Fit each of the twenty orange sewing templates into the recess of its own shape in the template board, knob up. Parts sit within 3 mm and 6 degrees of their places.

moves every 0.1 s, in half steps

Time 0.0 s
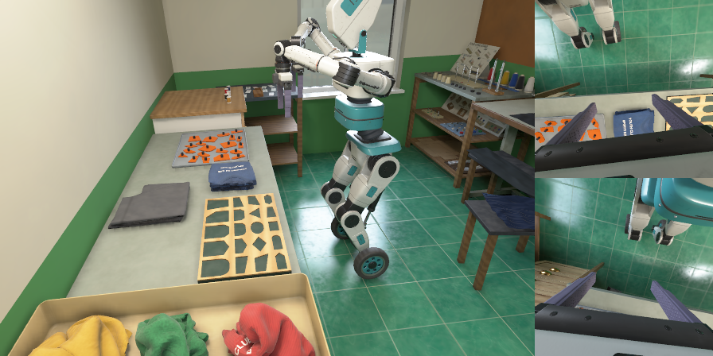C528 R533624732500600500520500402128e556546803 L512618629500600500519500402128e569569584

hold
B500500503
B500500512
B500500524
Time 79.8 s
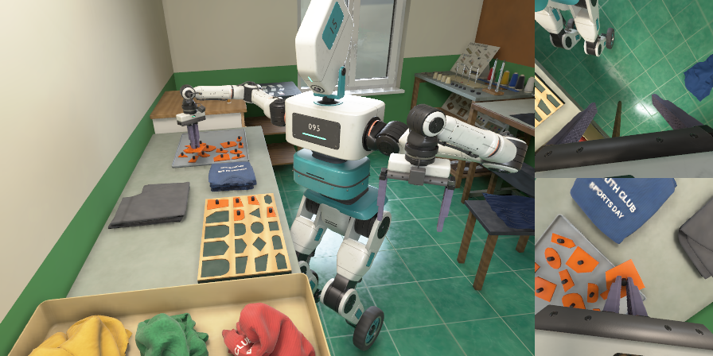C528 R405663642500600501427500432013e476604668 L585633433500600500592500461128e648598457

R532514384497524499500e486508494
R532506379497526499500e477512489
R533502381497526499500
R535500380499526498500
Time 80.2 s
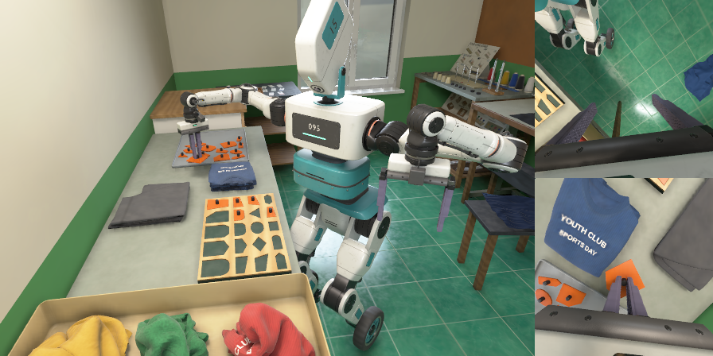C528 R412664617500600500415500447013e471605665 L585633433500600500592500461128e648598457

R532500379499526498500
R532500379498526501500
R533500381498528501500
R533498381497528499500
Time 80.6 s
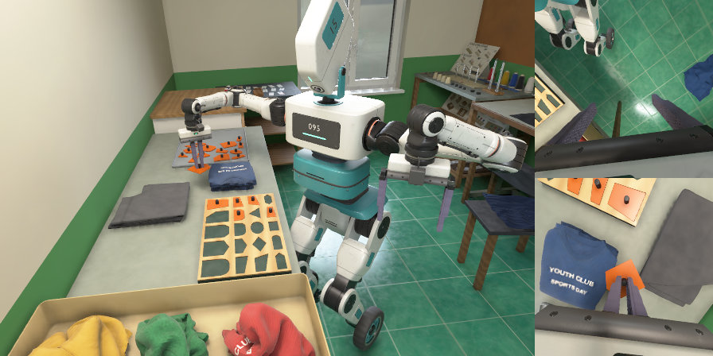C528 R419664590499600501406500465013e458606657 L585633433500600500592500461128e648598457

R535500380499526498500
R535500380500526500500
R533500381498526501500
R531498382497526499500e441506407
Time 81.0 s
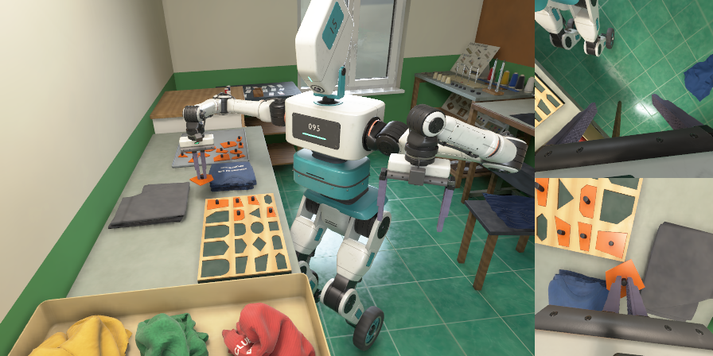C528 R427664564500600501401500484013e443609639 L585633433500600500592500461128e648598457

R531498382497526499500e448502399
R533500381498528501500e455500391
R533500381498528501500
R533498381498526501500
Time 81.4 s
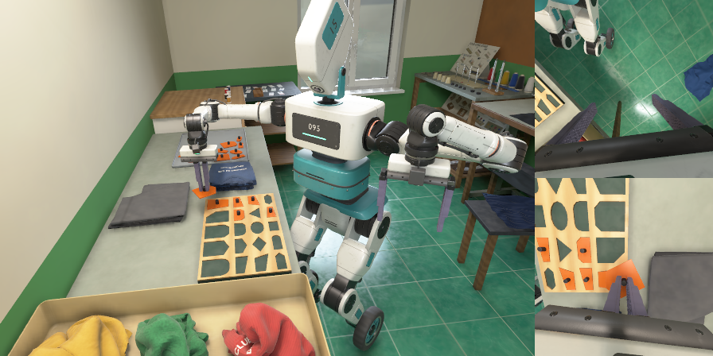C528 R434664538500600501400500504013e433609615 L585633433500600500592500461128e648598457

R533500381498526501500
R533500381498526501500
R533502381498526501500
R533508381498526501500
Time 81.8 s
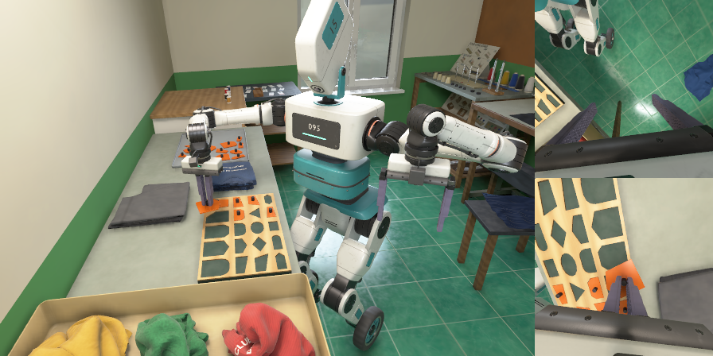C528 R441665513500600501403500524013e432610589 L585633433500600500592500461128e648598457

R533516381498526501500
R530528385498524501500
R528540395498522501500
R522546413496520502500
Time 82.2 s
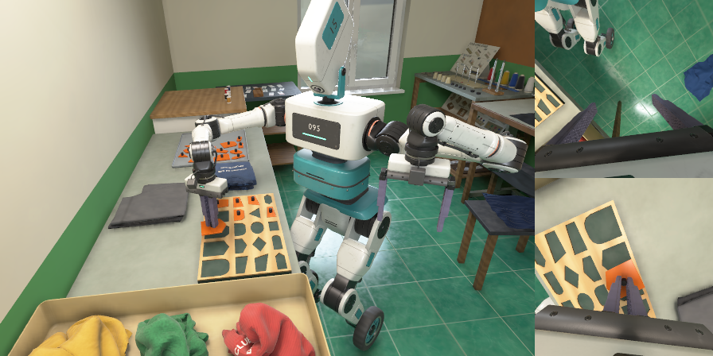C528 R448671489500600501409500541013e439611564 L585633433500600500592500461128e648598457

R516544434496516502500
R509536455498510501500
R505524473
R501514488498502501500
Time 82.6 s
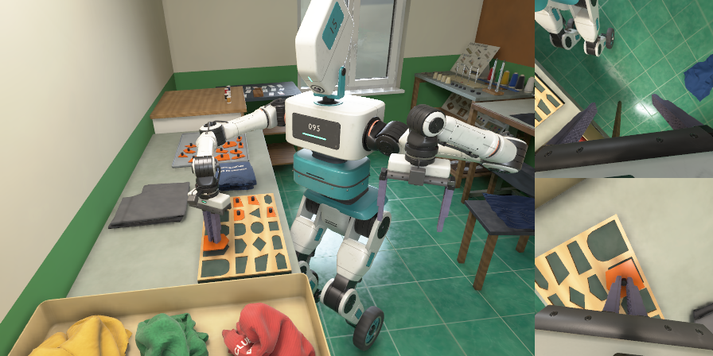C528 R450678480500600501412500547013e445614555 L585633433500600500592500461128e648598457

hold
hold
hold
R500502500
hold
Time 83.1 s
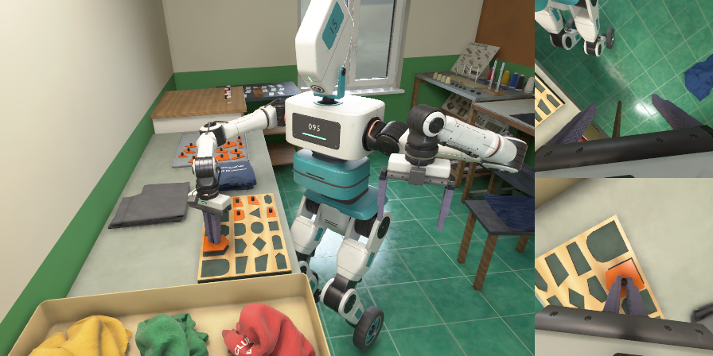C528 R450679480500600500412500547013e445615555 L585633433500600500592500461128e648598457

hold
hold
R498508501
R496518502499502498500
R496522502
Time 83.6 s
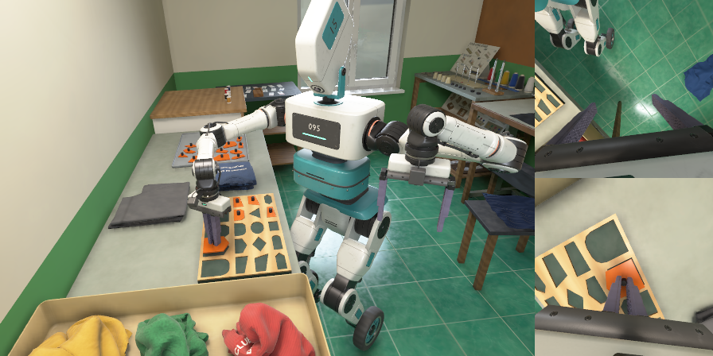C528 R450681480500600500412500548013e444616555 L585633433500600500592500461128e648598457

R497520499
R500516500
R500510500
hold
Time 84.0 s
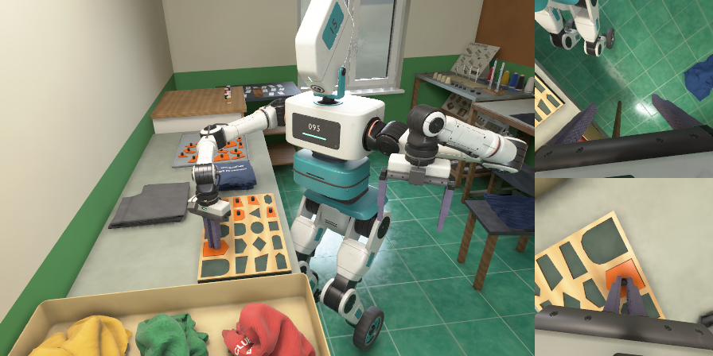C528 R449684480500600500412500548013e445617555 L585633433500600500592500461128e648598457

hold
R500502500500500500514
hold
hold
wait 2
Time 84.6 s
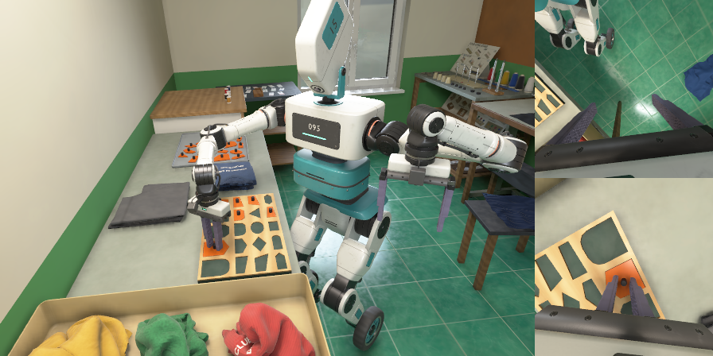C528 R449684480500600500412500548027e445618555 L585633433500600500592500461128e648598457

hold
R500496500
R498486501
R498472505
R495456522
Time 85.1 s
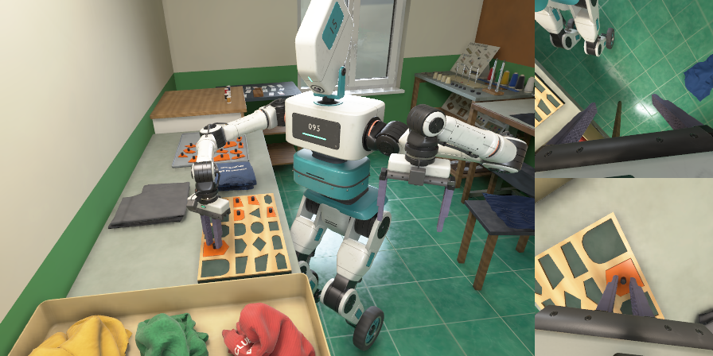C528 R449681480500600500412500548027e444616556 L585633433500600500592500461128e648598457

R491444545
R483438573
R477444598500502500500
R473460613
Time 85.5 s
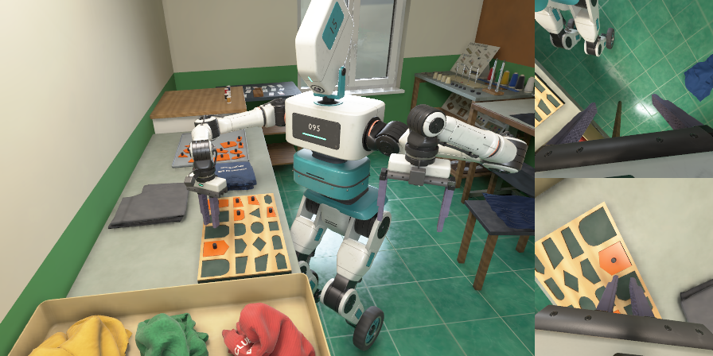C528 R446669495500600499413500548027e436611570 L585633433500600500592500461128e648598457

R473478622502502499500
R472492625
R472498628504502498500
R473500627
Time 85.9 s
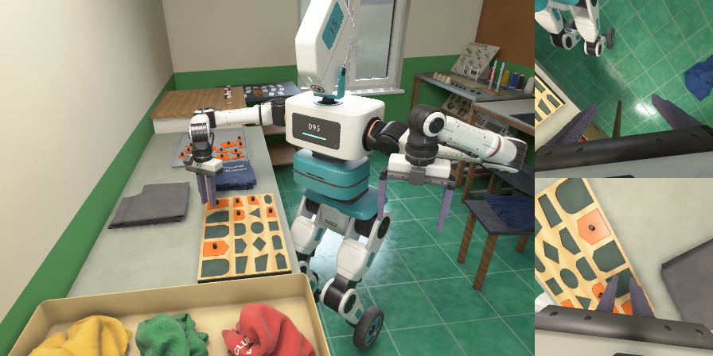C528 R440666522500600499413500550027e431611596 L585633433500600500592500461128e648598457

R472502625502502499500
R472502625502502499500
R472502628
R471502626502502499500
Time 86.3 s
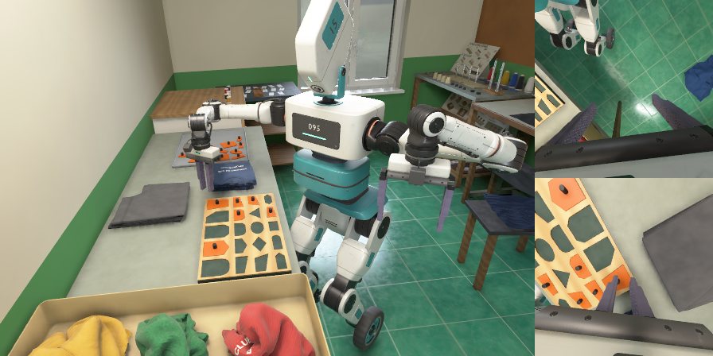C528 R434666549499600499414500551027e436610624 L585633433500600500592500461128e648598457

R472502625
R472500625502502499500
R472500625502502499500
R472500625502502499500
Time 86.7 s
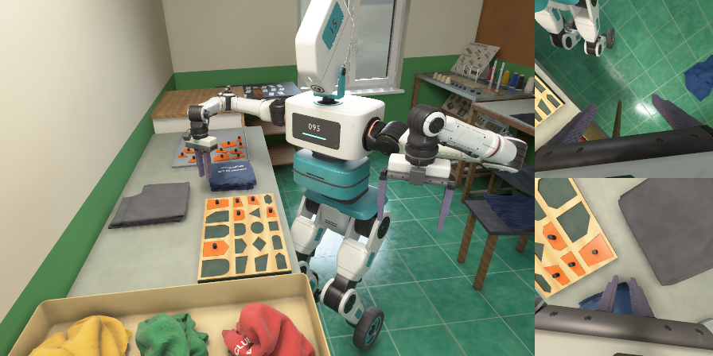C528 R428666576500600499415500552027e450607648 L585633433500600500592500461128e648598457

R472500623502502499500e576490576
R472500623e576494563
R472500623502502499500e573494553
R472500625503502501500e571492545
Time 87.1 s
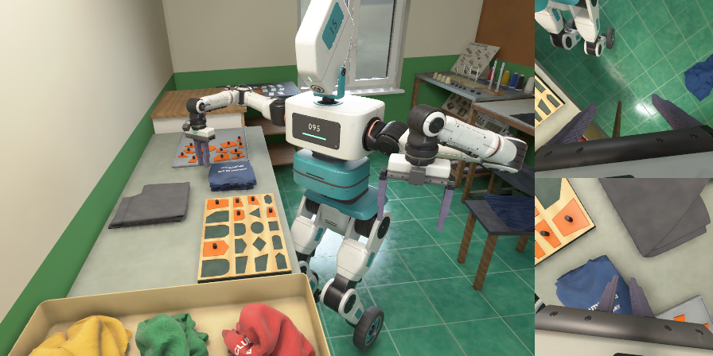C528 R422666603501600499415501553027e467605663 L585633433500600500592500461128e648598457

R472500623e564492535
R470500624501502502500e553496525
R470500624e543500519
R472500623502502499500
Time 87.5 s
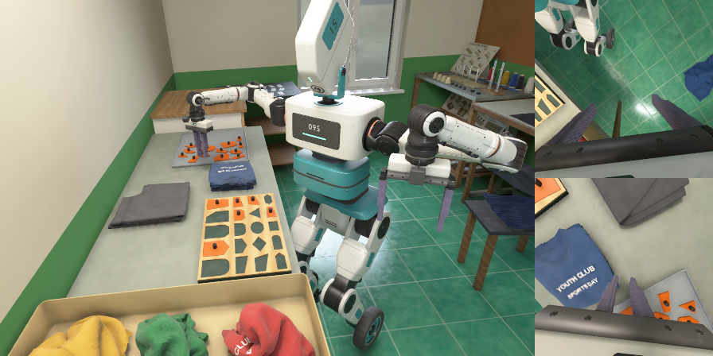C528 R415666630500600499416501554027e480604669 L585633433500600500592500461128e648598457

R472502623
R472510623503502501500
R472518623e508502503
R473530618501502502500e493510499
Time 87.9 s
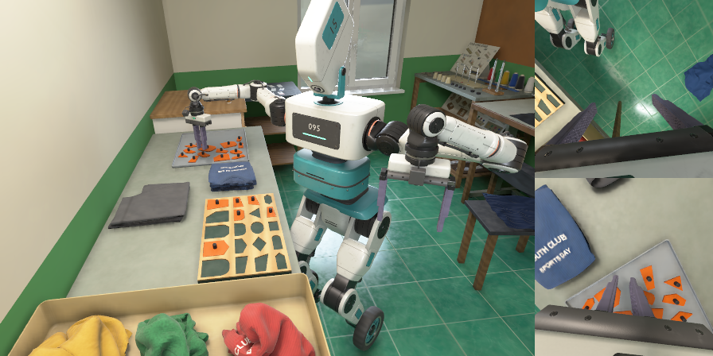C528 R410668658501600499417501555027e483604671 L585633433500600500592500461128e648599457

R473540609501502502500e489512496
R477546589503502501500
R481544570
R486534545
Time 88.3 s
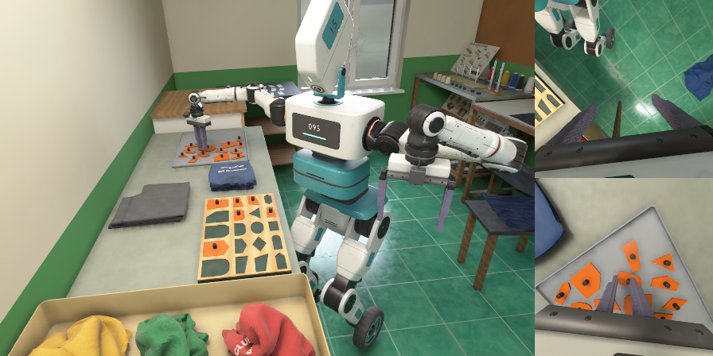C528 R405677678501600499417501556027e479606669 L585633433500600500592500461128e648598457

R490524525
R495512512
hold
hold
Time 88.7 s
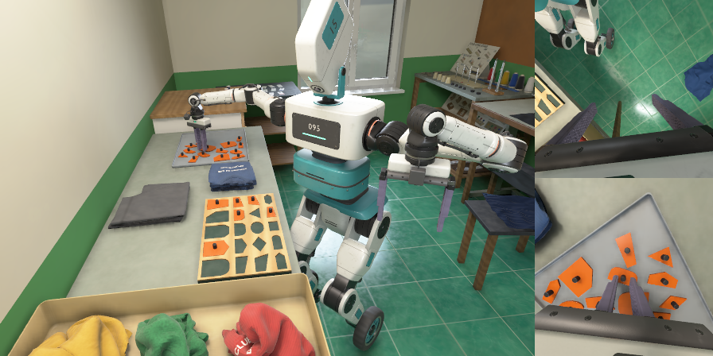C528 R404680681500600500417501556027e478606669 L585633433500600500592500461128e648598457

R499500498
hold
R500506500
R502514499
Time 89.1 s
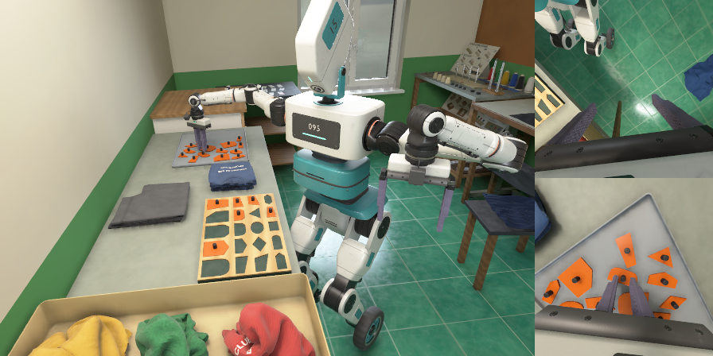C528 R404681681500600500417500556027e478606669 L585633433500600500592500461128e648598457

R501520497
R501522497
R499518498
R500512500
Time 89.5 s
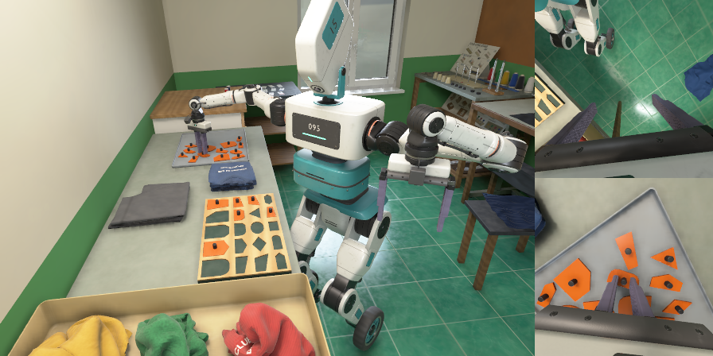C528 R404685681500600500417500556027e478607669 L585633433500600500592500461128e648598457

R500508500500500500480
hold
R500500500
hold
